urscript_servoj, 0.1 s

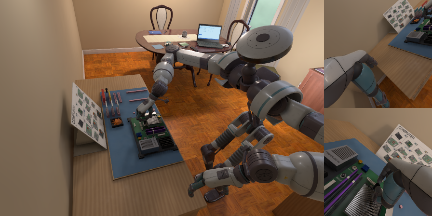R joints 105 64 -91 125 45 -63 63, 658 -214 88, 0 0 -100, 99 16 0, 4, tips 24 39 134, 27 72 136, 9 54 93. L joints 56 100 -29 129 85 -49 18, 558 415 236, -1 1 -100, -94 34 1, 119, tips 22 14 152, 30 -130 154, 6 -130 154. Torso joints 428. Base. Camera 918 674 949, -31 -72 -63, -94 33 9
servoj([1.8295, 1.1108, -1.5911, 2.1827, 0.7824, -1.0919, 1.1020]) # right
rq_move(247) # right
set_thumb([0.024, 0.039, 0.134]) # right
set_index([0.027, 0.072, 0.136]) # right
set_middle([0.009, 0.054, 0.093]) # right
servoj([0.9777, 1.7464, -0.5081, 2.2450, 1.4922, -0.8491, 0.3155]) # left
rq_move(0) # left
set_thumb([0.022, 0.014, 0.152]) # left
set_index([0.030, -0.130, 0.154]) # left
set_middle([0.006, -0.130, 0.154]) # left
set_torso([0.428])
set_base([0.000, 0.000, 0.0000])

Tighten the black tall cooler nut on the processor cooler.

servoj([1.8098, 1.0850, -1.5739, 2.1985, 0.7286, -1.2035, 1.2554]) # right
rq_move(255) # right
set_thumb([0.027, 0.063, 0.121]) # right
set_index([0.031, 0.053, 0.123]) # right
set_middle([0.009, 0.053, 0.089]) # right
servoj([0.9776, 1.7466, -0.5088, 2.2444, 1.4928, -0.8483, 0.3146]) # left
set_base([0.000, 0.000, -0.0005])
